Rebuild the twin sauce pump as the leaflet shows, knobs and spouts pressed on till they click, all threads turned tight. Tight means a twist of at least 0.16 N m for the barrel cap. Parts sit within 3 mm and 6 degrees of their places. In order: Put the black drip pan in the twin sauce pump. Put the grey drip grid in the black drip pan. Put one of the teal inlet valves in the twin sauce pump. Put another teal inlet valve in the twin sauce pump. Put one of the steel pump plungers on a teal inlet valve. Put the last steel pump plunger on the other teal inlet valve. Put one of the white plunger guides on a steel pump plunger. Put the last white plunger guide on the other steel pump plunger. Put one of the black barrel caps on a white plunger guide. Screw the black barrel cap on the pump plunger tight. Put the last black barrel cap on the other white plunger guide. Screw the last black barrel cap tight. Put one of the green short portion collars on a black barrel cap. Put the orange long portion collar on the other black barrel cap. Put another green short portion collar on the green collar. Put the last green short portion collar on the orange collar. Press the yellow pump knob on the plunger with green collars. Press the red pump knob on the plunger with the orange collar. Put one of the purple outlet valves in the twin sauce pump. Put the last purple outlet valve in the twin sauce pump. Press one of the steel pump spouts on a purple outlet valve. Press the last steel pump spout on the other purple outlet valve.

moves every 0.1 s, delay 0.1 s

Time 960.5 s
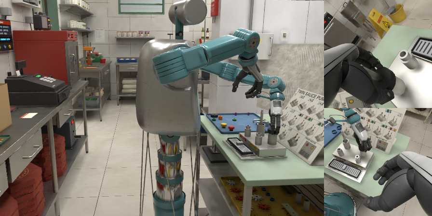C513 R576548529464583543593533514040t515519625i521574625m504574625e507520475 L630602580501600498530501595047t517485625i524423625m506424625e591544653

L499500500500496500500t500503500i500498500m500497500
L500500500501476500500t499504500i500495500m500496500e507497532
L501500501500464500500
L499500500499462501500t499501500m500498500
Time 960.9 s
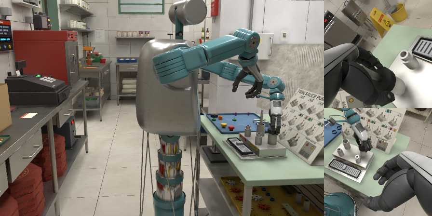C513 R576548529464583543593533514040t515519625i521574625m504574625e507520475 L630602581502600499504501600055t516489625i524419625m506419625e593542662

L498500499499463501500
L499500500499464501500e502495515
L499500500499463501500e498508509
L500500500499460501500
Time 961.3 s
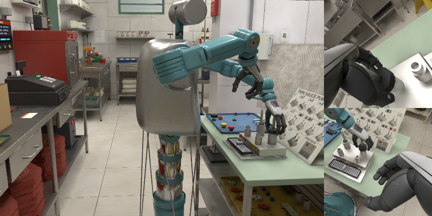C513 R576548529464583543593533514040t515519625i521574625m504574625e507520475 L629602580501600499453501588055t515489625i524418625m506419625e594541669

L501500499499457500500
L501499499499452500500
L501499499499447500500
L501500500499444500500
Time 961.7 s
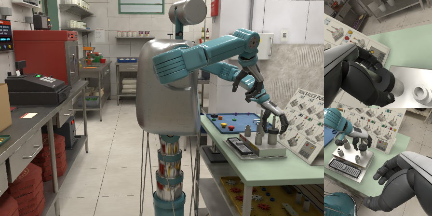C513 R576548529464583543593533514040t515519625i521574625m504574625e507520475 L630602580501600498407501538055t515489625i524418625m506419625e592546662

L500500500500444501500t500497500i500503500m500503500e488507452
L500500500500444501500t500495500i500505500m500505500
L499500500500448501500t500495500i500505500m500505500
L498501500501467500500t500500499i500505500m500505500
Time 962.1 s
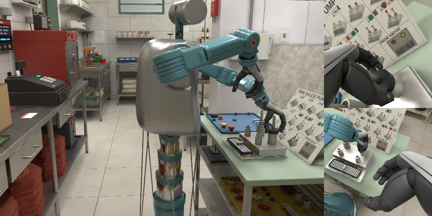C513 R576548529464583543593533514040t515519625i521574625m504574625e507520475 L630602580501600497408500460049t515486625i524422625m506423625e585549642

L499501500501487500500t500501500i500505500m500505500
Lt500502500i500505500m501500500
Li500505500m500499500
Lt500497500i499501500m500502500
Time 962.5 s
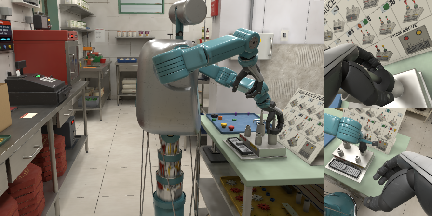C513 R576548529464583543593533514040t515519625i521574625m504574625e507520475 L630602580501600498414500449047t515487625i525427626m506424626e584549638

Lt501493499i499503499m500505499
Lt501489499i499505499m500506498
L499500500500504500500t501490499m500506498
L500500500501523500500e511499525
L500500500501543500500t500491499i499506499
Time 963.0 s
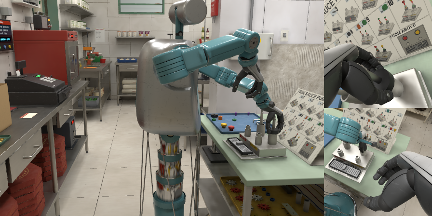C513 R576548529464583543593533514040t515519625i521574625m504574625e507520475 L630602580501600499407501462043t516484624i524426625m506425625e585549642

L500500501500553500500
L500500501500555499500e515492551
L500500501501555499500
L500500501501554500500
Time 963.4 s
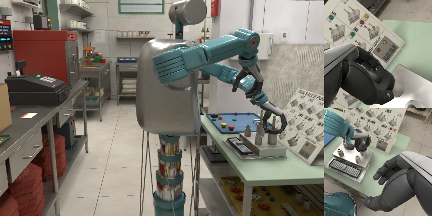C513 R576548529464583543593533514040t515519625i521574625m504574625e507520475 L630602580501600499408502539043t516484624i524426625m506425625e592546662

L500500501500549500500e506486525
L501500501499543500500
L501500502500540500500t498491499
L502500502500537499500
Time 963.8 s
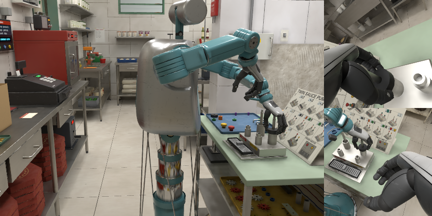C513 R576548529464583543593533514040t515519625i521574625m504574625e507520475 L629602580501600499452501588043t516484624i524426625m506425625e594541669

L502499501500536499500
L503499501500536499500t499494499i500504499m500504499
L503500501500537500500t500498500i500501500m500501500
L503499501500538500500t500501500i500499500m500499500
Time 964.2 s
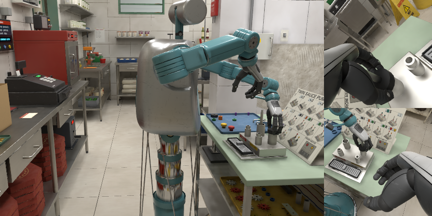C513 R576548529464583543593533514040t515519625i521574625m504574625e507520475 L629602580501600499504501600044t517484624i524425625m507425625e592544662

L502499501500533500500t499501500i499499500m500498500
L500500500500519500500t499502500i499499500m500498500
L499501500500500500500t499503500i500499500m500497500
L501500501500480500500t499505500i500495500m500495500e506499529
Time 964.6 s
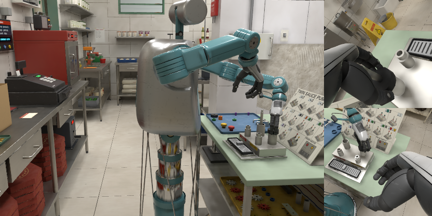C513 R576548529464583543593533514040t515519625i521574625m504574625e507520475 L630602580501600498531501595049t516487625i524423626m507422626e591543652

L501501501500466500500t499503500
L499500501499462501500t499501500e508488537
L498500500499463501500
L498500500499464501500t500499500e503492517
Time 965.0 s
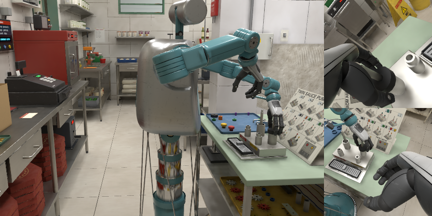C513 R576548529464583543593533514040t515519625i521574625m504574625e507520475 L630603581501600499480501598056t515489625i524418626m507418625e594539667

L498501499499463501500t500499500e498510510
L500500499499461501500e493526504
L501499499499458500500e491528495
L501499500499452500500
